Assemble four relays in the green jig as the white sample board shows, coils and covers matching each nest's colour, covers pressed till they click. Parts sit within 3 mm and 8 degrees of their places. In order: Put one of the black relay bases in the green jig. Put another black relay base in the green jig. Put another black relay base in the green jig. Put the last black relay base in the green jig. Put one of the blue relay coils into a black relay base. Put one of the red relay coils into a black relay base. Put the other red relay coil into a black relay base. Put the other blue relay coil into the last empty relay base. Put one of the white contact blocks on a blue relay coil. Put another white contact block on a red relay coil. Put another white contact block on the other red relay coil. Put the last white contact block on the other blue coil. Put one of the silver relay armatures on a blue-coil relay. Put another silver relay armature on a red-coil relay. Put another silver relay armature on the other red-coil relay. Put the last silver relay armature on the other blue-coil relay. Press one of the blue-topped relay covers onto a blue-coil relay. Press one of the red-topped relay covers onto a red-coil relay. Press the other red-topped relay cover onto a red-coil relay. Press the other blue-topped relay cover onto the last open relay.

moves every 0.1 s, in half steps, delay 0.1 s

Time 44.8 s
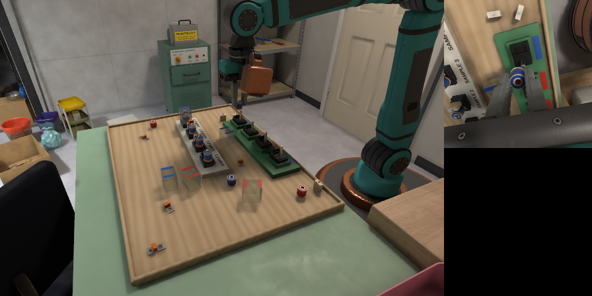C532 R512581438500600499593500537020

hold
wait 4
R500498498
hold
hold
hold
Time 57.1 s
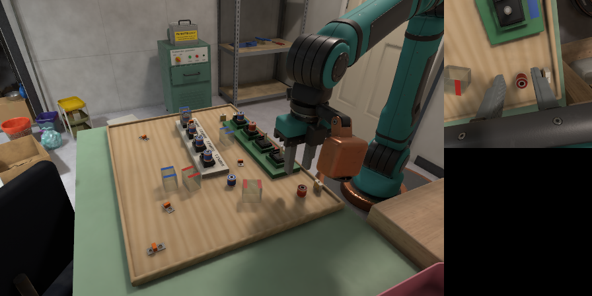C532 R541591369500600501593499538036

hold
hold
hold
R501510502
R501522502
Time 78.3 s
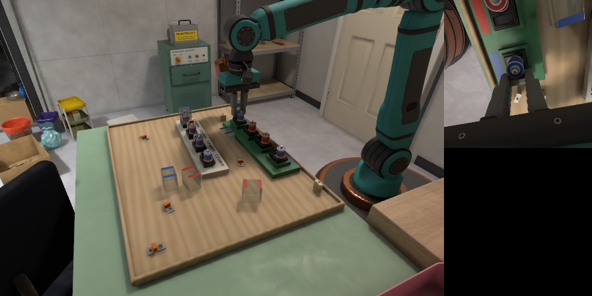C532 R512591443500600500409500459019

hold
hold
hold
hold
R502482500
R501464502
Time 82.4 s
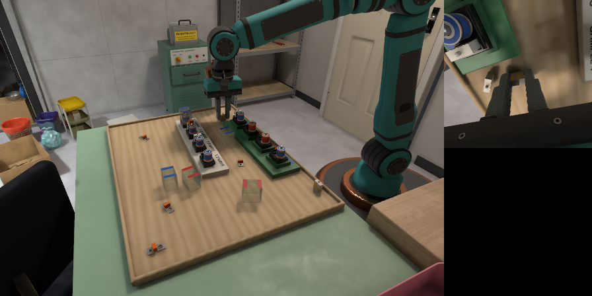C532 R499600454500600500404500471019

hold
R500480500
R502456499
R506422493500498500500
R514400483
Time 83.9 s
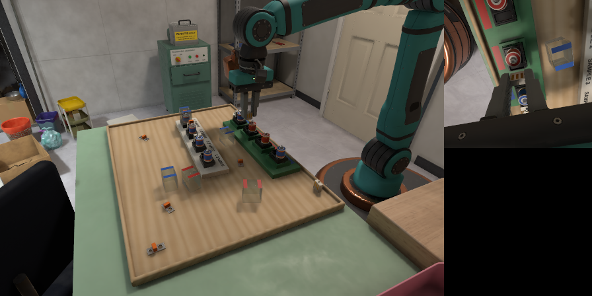C532 R518586427500600500408500460019

R502502500
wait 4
R501498502
hold
hold
R503504503
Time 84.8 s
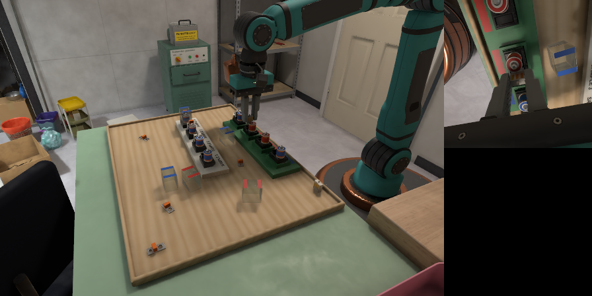C532 R519588426500600500409500459019

R503512503
R501516502
R502514500
R502510500
R502508500
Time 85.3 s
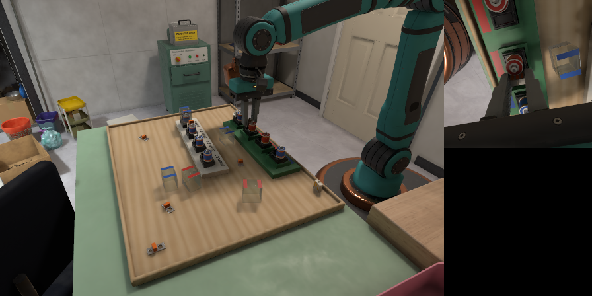C532 R519591426500600500409500459019

hold
hold
R501502502500500500516
hold
hold
R502498500
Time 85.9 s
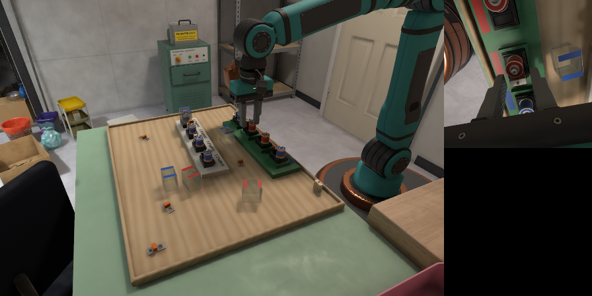C532 R519592426500600500409500459035

hold
hold
R501478502
R501460506500496500500
R495450519500482502500
R488456540500464500500
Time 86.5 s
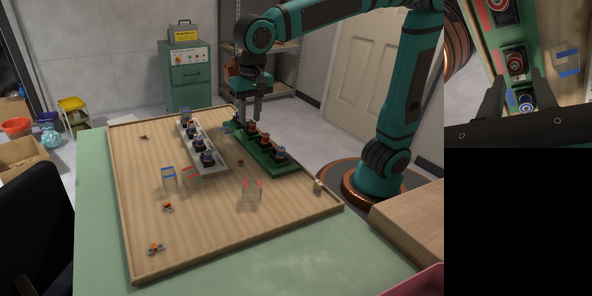C532 R519588427500600500409500458035

R479472569500436500500
R471486594500412500500
R467494609500398502500
R467498611500396502500
R473500594501410502500
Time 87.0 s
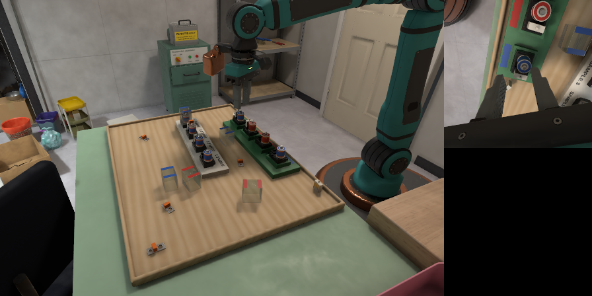C532 R513584444500600499446500416035

R479506571502432500500
R488526542502460500500
R495548521500480500500
R501554506
R502546500
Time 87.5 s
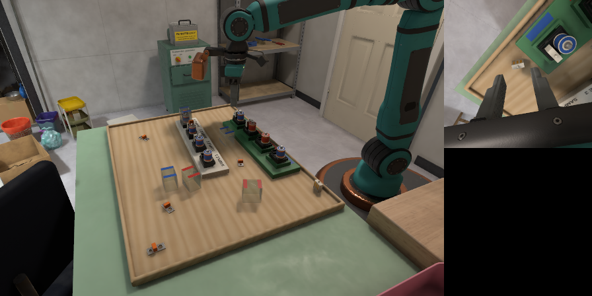C532 R509589456500600500483500401035

R502528499
hold
hold
hold
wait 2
R502508500
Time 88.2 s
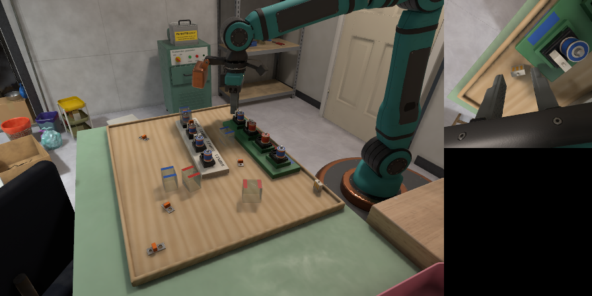C532 R509594456500600500484500401035

R502518500
R502524500
R502518500
R502510500
hold
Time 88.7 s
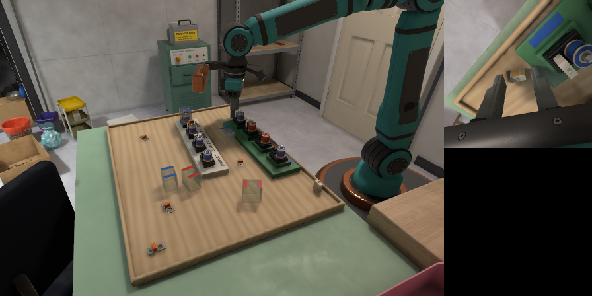C532 R509598456500600500484500401035

hold
hold
R502498500502500500480
hold
hold
hold
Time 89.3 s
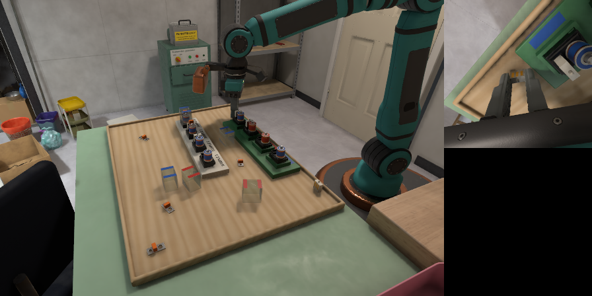C532 R509599456500600500484500401020

hold
R502498500500500500494
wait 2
R502480500
R502458500
R503422495500504500500
R508398483500512500500
R519398455500528500500
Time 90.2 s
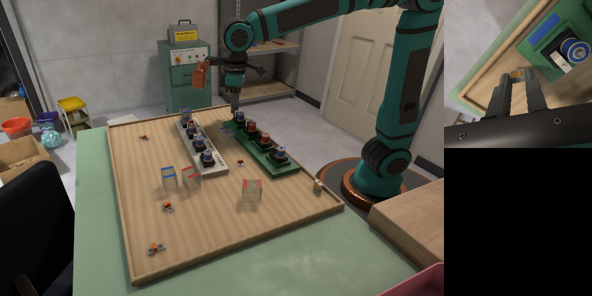C532 R509593456500600501483501401019

R528414427500544500500
R540446394500564500500
R547474374498578500500
R552494360498586500500
R555504359498586500500
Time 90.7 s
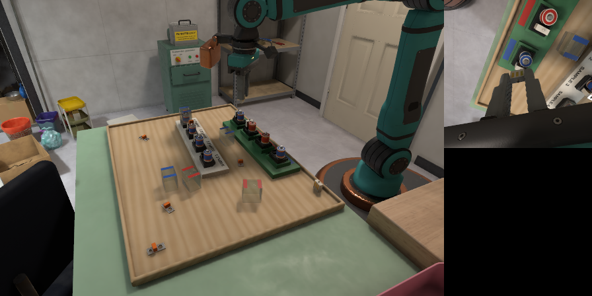C532 R515577439500600501449501414019

R550524370498578500500
R543542391498566500500
R529550425498548500500
R519544455500528500500
R509526480500514500500
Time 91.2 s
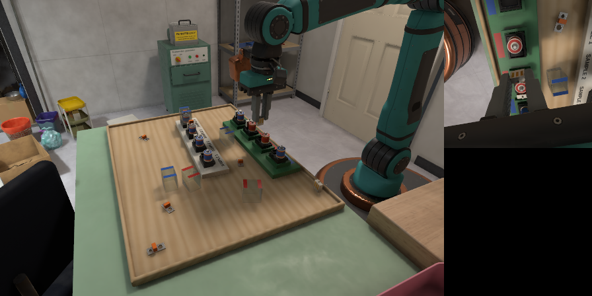C532 R525583413500600500411500454019

hold
hold
hold
R501504502
R501512502
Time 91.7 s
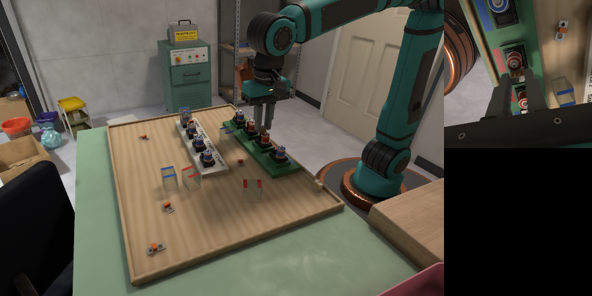C532 R526586410500600501409500460019

R501516502
R501514502
R501510502
R501508502
hold
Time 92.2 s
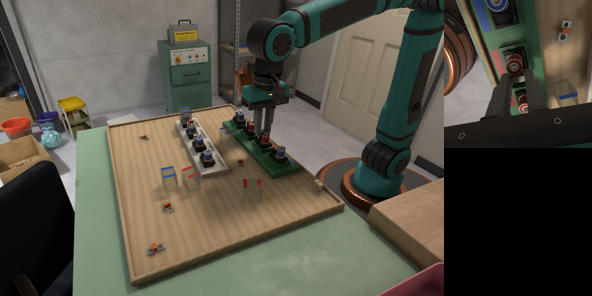C532 R526590410500600501409500460019

R502502500
hold
hold
R502502500498500500516
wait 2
R501496502
